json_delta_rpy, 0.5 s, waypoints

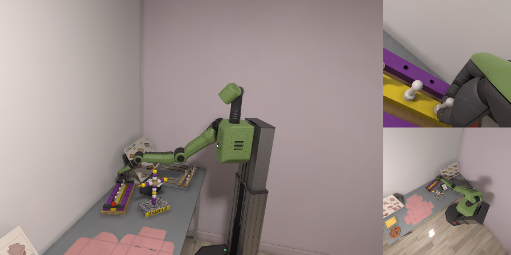R 710 -268 62, 1 -1 -100, 97 -25 1, 0, tips 15 35 123, 16 54 125, 7 45 63, -10 43 56. Base. Camera 568 1261 895, -20 -94 -26, -98 19 6

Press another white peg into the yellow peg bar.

{"arm": {"position": {"x": -1.6, "y": 0.2, "z": 3.5}, "rotation": {"roll": -0.1, "pitch": 0.8, "yaw": -0.1}, "grip": 0.05, "thumb": {"thumb_x": -0.2, "thumb_y": -4.9, "thumb_z": 0.5}, "index": {"index_x": -0.2, "index_y": 3.2, "index_z": 0.3}, "middle": {"middle_x": 0.0, "middle_y": 0.0, "middle_z": -0.1}, "ring": {"ring_x": 0.0, "ring_y": 0.1, "ring_z": 0.0}}}
